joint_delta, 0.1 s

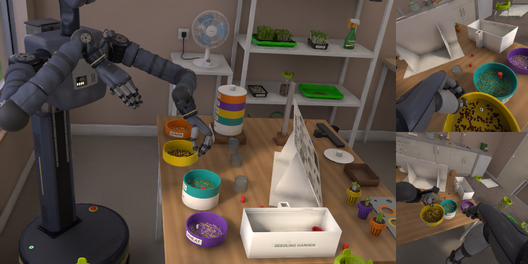R joints 81 44 -45 130 75 -101 82, 440 -111 357, 0 34 -94, 100 0 0, 96, tips 15 -12 123, 21 106 124, 4 106 125, -13 107 122, -28 104 102. L joints 67 31 -70 98 39 -81 95, 620 85 130, 7 -34 -94, -90 -43 9, 0, tips 14 -43 124, 19 -54 125, 4 -53 124, -12 -48 121, -28 -51 109. Torso joints 680. Base. Camera 1331 -1065 885, -47 76 -44, 82 56 8

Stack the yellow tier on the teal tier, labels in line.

R500500501500501500500500i500500500 L514449495470470429591500t506467482i501521490m501508497r500502499l500500500
